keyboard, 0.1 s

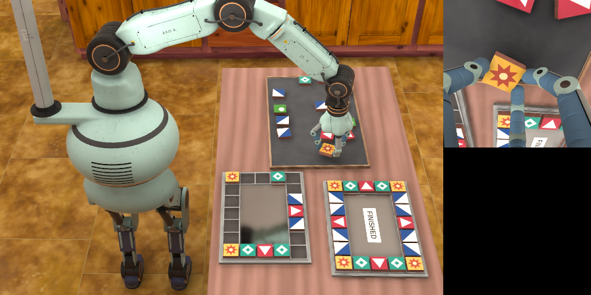R 285 1291 1336, 2 100 -1, 90 -2 -44, 33, tips 0 -44 146, 13 7 147, -12 8 147. Base. Camera 2104, -3 69 72, 100 4 0

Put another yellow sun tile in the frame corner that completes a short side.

> a5 r5 s15 e3 x15
